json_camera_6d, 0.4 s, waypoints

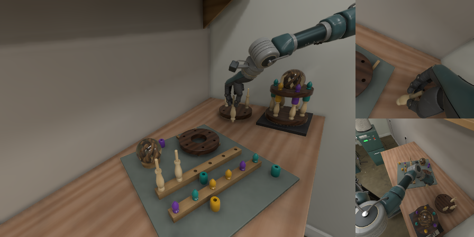R 227 -64 705, 10 89 44, -44 -36 83, 9, tips 14 33 124, 24 56 126, 6 59 125, -10 42 56, -22 42 51. Base. Camera 421, -9 -89 -44
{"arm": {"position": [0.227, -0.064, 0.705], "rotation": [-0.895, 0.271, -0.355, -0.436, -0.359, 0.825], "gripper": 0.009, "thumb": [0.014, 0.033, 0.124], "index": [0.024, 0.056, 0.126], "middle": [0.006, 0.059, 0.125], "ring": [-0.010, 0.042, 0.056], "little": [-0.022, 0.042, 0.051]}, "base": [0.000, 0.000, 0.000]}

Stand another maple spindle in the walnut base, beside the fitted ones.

{"arm": {"position": [0.303, -0.112, 0.794], "rotation": [-0.992, 0.124, -0.016, -0.069, -0.436, 0.897], "gripper": 0.000, "thumb": [0.017, 0.048, 0.119], "index": [0.022, 0.047, 0.123], "middle": [0.006, 0.053, 0.123], "ring": [-0.010, 0.042, 0.056], "little": [-0.022, 0.042, 0.051]}, "base": [0.000, 0.000, 0.000]}
